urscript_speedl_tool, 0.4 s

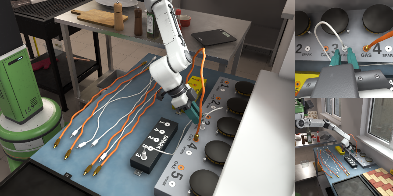R 187 642 716, 59 78 -20, -32 0 -95, 22. Base. Camera 721, 0 61 79, 100 -1 0

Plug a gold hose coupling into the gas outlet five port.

speedl(in_tool([0.013, -0.037, -0.145, -0.18, -0.33, 0.30]), a=5)
rq_move(196)
set_base([0.000, 0.000, 0.000])
